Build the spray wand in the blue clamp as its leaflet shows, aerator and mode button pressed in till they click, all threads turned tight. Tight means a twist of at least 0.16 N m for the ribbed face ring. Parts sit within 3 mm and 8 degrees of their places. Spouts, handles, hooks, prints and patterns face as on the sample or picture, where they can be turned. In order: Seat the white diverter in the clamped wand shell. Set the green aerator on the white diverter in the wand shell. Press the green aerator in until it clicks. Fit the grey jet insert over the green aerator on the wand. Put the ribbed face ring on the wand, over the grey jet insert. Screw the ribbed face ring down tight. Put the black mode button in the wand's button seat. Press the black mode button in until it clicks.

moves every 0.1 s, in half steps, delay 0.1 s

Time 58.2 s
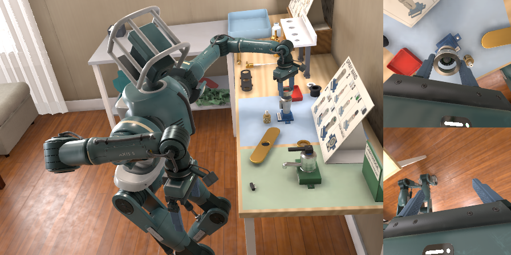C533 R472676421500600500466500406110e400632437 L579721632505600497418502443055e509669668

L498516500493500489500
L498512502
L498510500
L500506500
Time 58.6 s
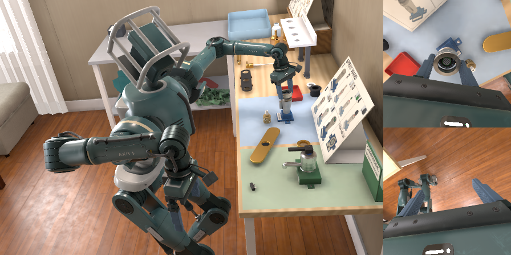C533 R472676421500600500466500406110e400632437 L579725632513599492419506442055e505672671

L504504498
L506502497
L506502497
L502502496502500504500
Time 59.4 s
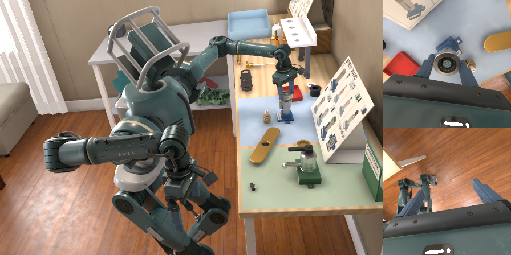C533 R472676421500600500466500406110e400632437 L579726632506600496418503442055e509670668

hold
L500500498
hold
hold
L500500498500546500500
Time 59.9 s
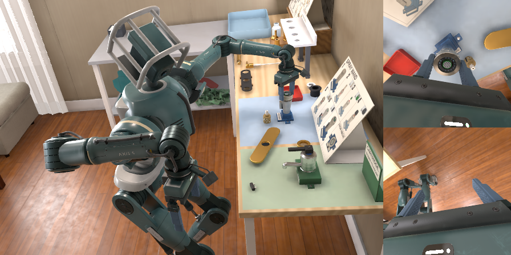C533 R472676421500600500466500406110e400632437 L579726632501600499418500442055e512668666

L500500498500594500500e504494496
L500500498500614502500
L500500498502614502500
L500500498502616500500
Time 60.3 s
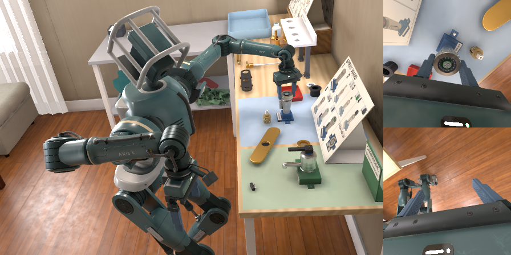C533 R472676421500600500466500406110e400632437 L579726632501600499400501491055e512668666

L500500498502616502500
L500500498500616502500
L500500498502616502500e504496496
L500500498502616502500
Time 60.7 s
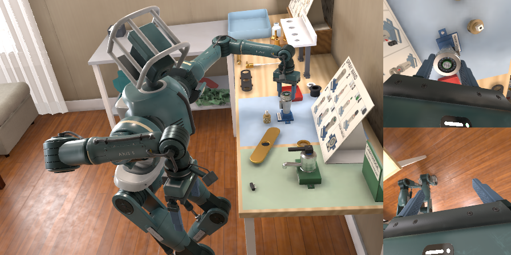C533 R472676421500600500466500406110e400632437 L579727632501600499426501567055e512669666

L500500498502616502500
L500500498502616500500
L500500498502614500500
L500500498502616500500e500492498
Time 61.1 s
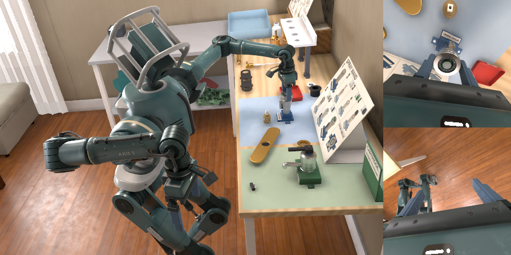C533 R472676421500600500466500406110e400632437 L579727632500600499500501600055e512669666

L500500498502616500500
L500500498502616500500
L500500498502616500500
L500500498502616500500
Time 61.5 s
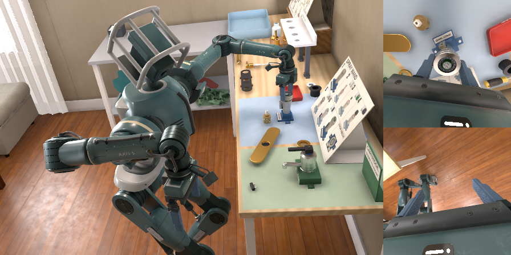C533 R472676421500600500466500406110e400632437 L579727632500600499573501568055e512668666

L500500498500614500500
L500500498500616500500
L500500498500616500500
L500500498500616500500e498492500
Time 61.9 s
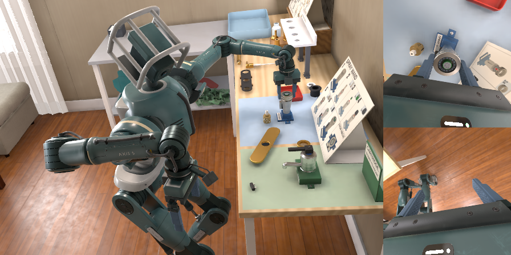C533 R472676421500600500466500406110e400632437 L579727632500600500600500491055e512669666

L500500498500616500500
L500500498500614500500
L500500498500614500500
L500500498500614502500
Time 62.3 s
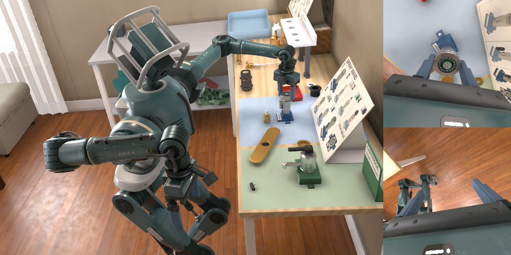C533 R472676421500600500466500406110e400632437 L579727632501600500561499421055e512668666

L500500498502612502500
L500500498502592500500
L500500498500566500500
L500500498502536500500
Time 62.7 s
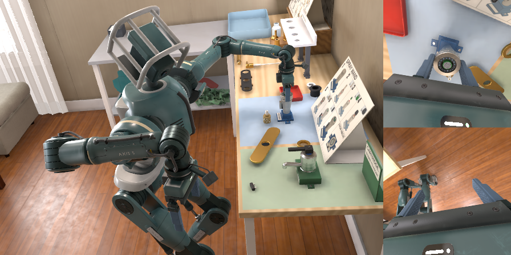C533 R472676421500600500466500406110e400632437 L579727632500600499489499401055e512669666

L500500498502514500500
hold
hold
L500500498500500500510
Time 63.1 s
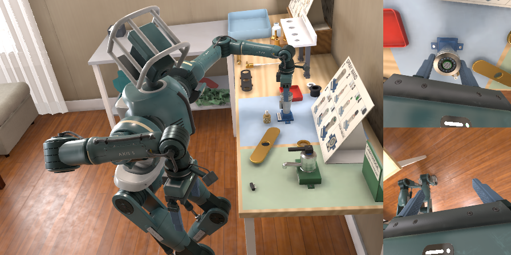C533 R472676421500600500466500406110e400632437 L579727632500600499473499404055e512669666

L500500498500500500508
L500500500
hold
hold
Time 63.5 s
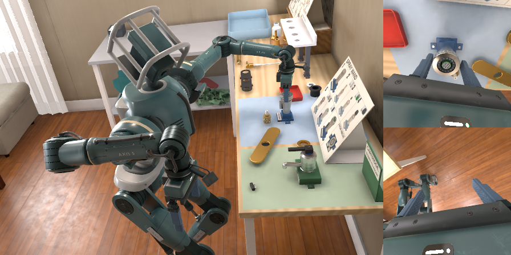C533 R472676421500600500466500406110e400632437 L579727632500600499473499404063e512669666

L500498500
L500498500500492500500
L500498500500456500500
L500500500500416500500e498494500
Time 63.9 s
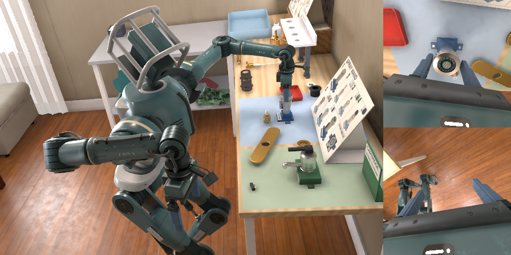C533 R472676421500600500466500406110e400632437 L579727632500600499478499402063e512669666

L500500500500396500500
L500498500500392500500
L500500502500390500500
L500500502500390500500
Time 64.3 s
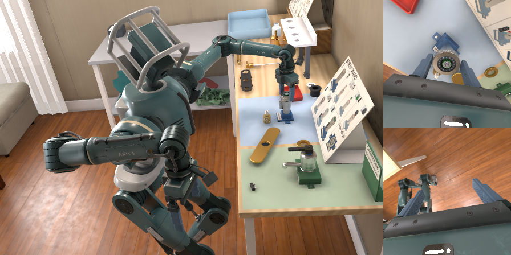C533 R472676421500600500466500406110e400632437 L579726632500600499550499414063e512669666

L500500500500390500500
L500500500500392500500e498494500
L500502500500392500500
L500500500500390498500
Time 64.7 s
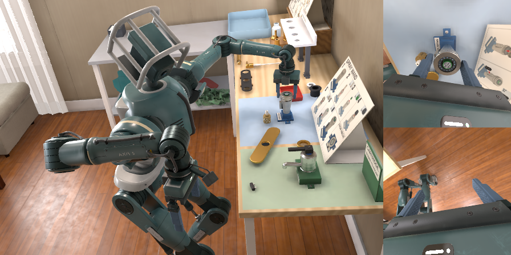C533 R472676421500600500466500406110e400632437 L579727632500600499597500475063e512669666

L500500500500390500500
L500500500500390500500
L500500498500392500500
L500500500500392500500e496496502
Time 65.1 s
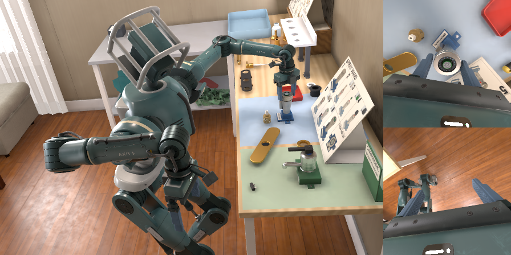C533 R472676421500600500466500406110e400632437 L579727632500600499585501552063e512669666

L500500500500390500500
L500500500500390500500
L500500500500392500500
L500500500500390500500
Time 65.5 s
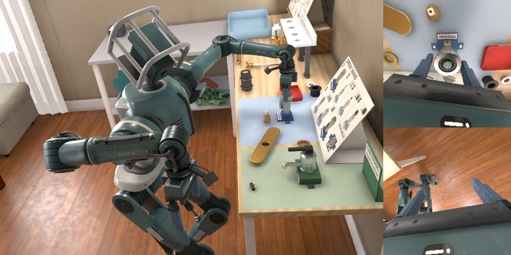C533 R472676421500600500466500406110e400632437 L579727632500600499522501597063e512668666

L500500500500390500500e498492500
L500500500500392500500
L500498500500392500500
L500500500500390500500
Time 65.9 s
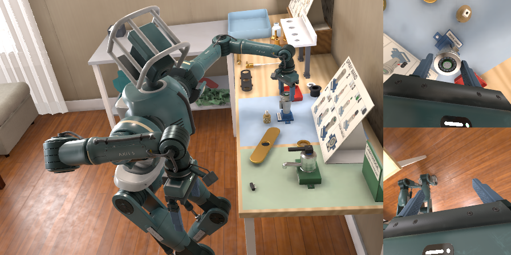C533 R472676421500600500466500406110e400632437 L579726632500600499446501584063e512668666

L500500500500390500500
L500500500500392500500
L500500500500390500500
L500502500500390500500
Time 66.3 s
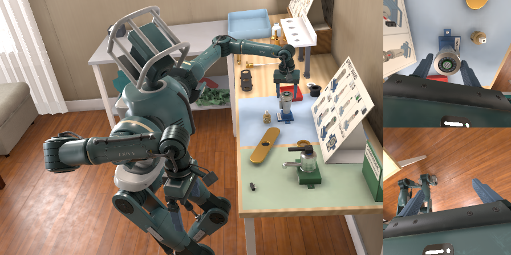C533 R472676421500600500466500406110e400632437 L579726632500600499402501521063e512668666

L500500500500392500500e498494500
L500500500500396500500
L500498500500414500500
L500500500500436502500
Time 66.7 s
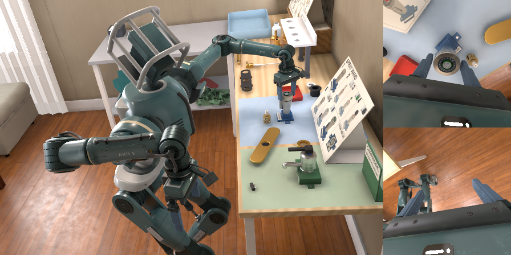C533 R472676421500600500466500406110e400632437 L579726632501600499415500447063e512668666

L500500500500466500500
L500500500500488500500
hold
L500500500500500500485
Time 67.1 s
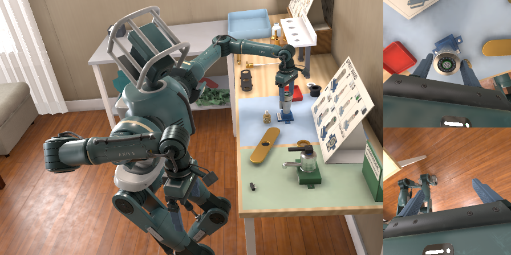C533 R472676421500600500466500406110e400632437 L579726632500600499429500430063e512668666

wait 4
L500500500500500500492
hold
hold
L500500500500544500500
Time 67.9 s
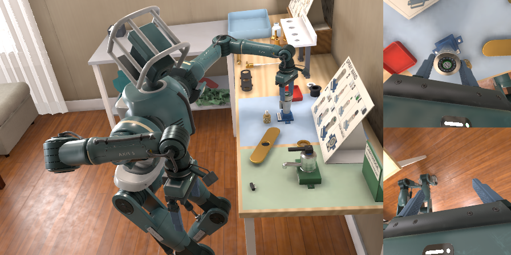C533 R472676421500600500466500406110e400632437 L579726632500600499429500430055e512668666

L500502500500588500500
L500502500500608500500
L500502500500610500500e498494500
L500502500500610500500
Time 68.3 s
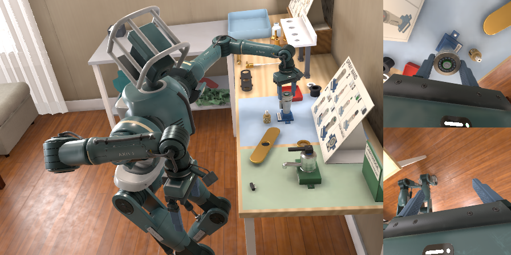C533 R472676421500600500466500406110e400632437 L579726632500600499402500482055e512669666

L500500500500608500500
L500500500500608500500
L500500500500610500500
L500500500500610500500
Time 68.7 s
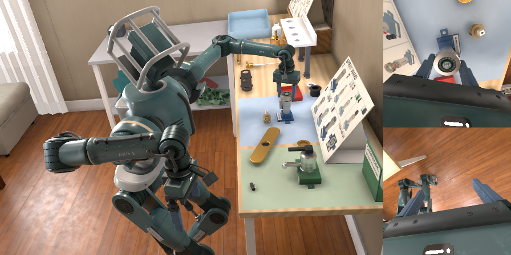C533 R472676421500600500466500406110e400632437 L579727632500600499418501558055e512668666

L500500500500610500500
L502500500500610500500
L502500500500610500500e504494496
L502500498500608500500
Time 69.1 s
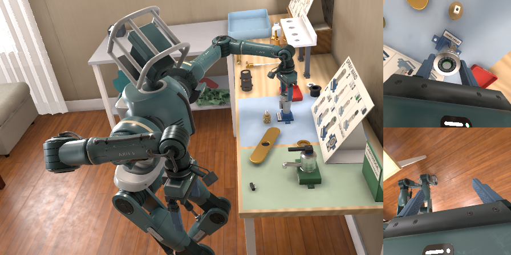C533 R472676421500600500466500406110e400632437 L579727632500600499485501599055e512669666

L502500498500608500500
L502500498500610500500
L502500498500610498500
L502500498500610498500
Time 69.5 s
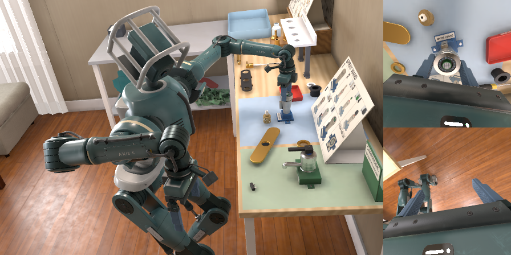C533 R472676421500600500466500406110e400632437 L579727632500600499551501586055e512669666

L500500498500610498500e498494500
L500500498500610498500
L500500498500610498500
L500500498500608498500
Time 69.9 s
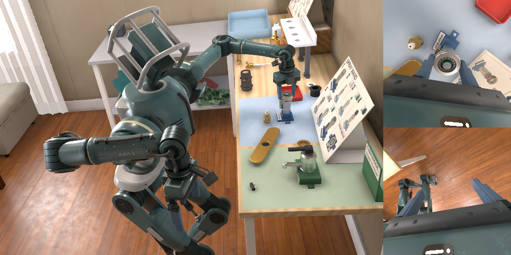C533 R472676421500600500466500406110e400632437 L579727632500600499599500513055e512668666

L500500498500608498500
L500500498500610498500
L500500498500610500500
L500500498500610500500
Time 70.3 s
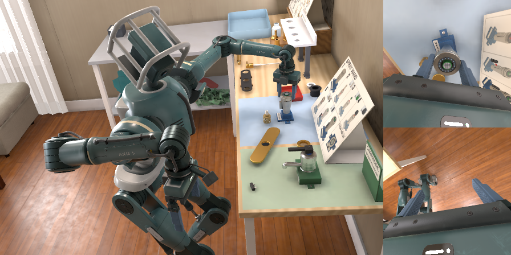C533 R472676421500600500466500406110e400632437 L579727632500600499579500439055e512669666

L500500498498610500500e496496502
L498500498500610500500
L498500498500606500500
L498500498498588500500
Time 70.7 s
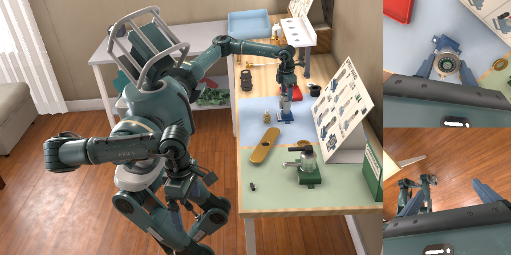C533 R472676421500600500466500406110e400632437 L579727632500600499512499401055e512669666

L498500498500564500500
L498500498500534500500
hold
hold
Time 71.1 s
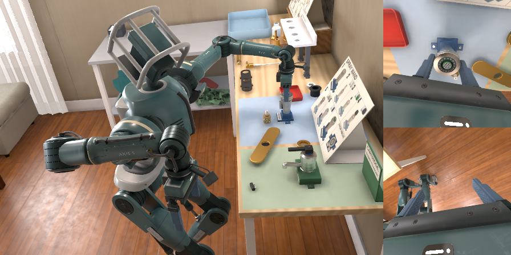C533 R472676421500600500466500406110e400632437 L579727632500600499473499404055e512669666

L498500500500500500510
L498500500500500500508
L500500500
hold
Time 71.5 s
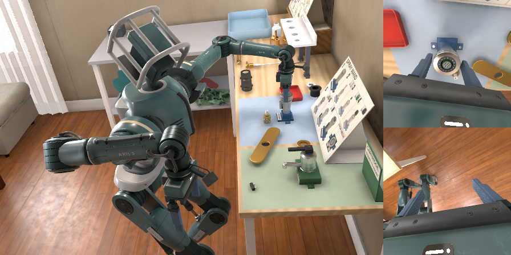C533 R472676421500600500466500406110e400632437 L579727632500600499473500404065e512669666

L500500500500492500500
L500500500498456500500
L500500500498416500500
L500500500500394500500e500492498
